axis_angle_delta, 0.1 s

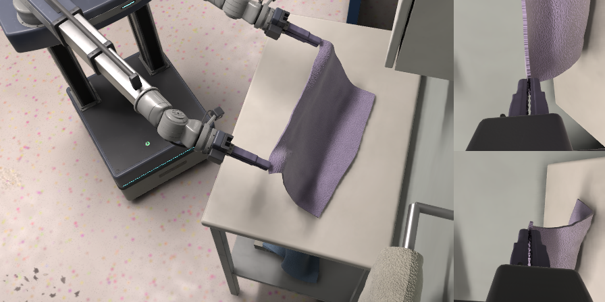R 905 107 1001, 70 61 -36, -32 -19 -93, 3. L 659 432 1001, 70 61 -36, -32 -19 -93, 3. Camera 1419 -190 2105, -47 19 -86, 51 86 -9

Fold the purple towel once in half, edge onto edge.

right position: 1.3 0.8 3.4; rotation: 0.55 -0.84 0.05 8.6; gripper: 0.0
left position: 0.2 -0.1 3.4; rotation: 0.57 -0.82 0.08 8.6; gripper: 0.0
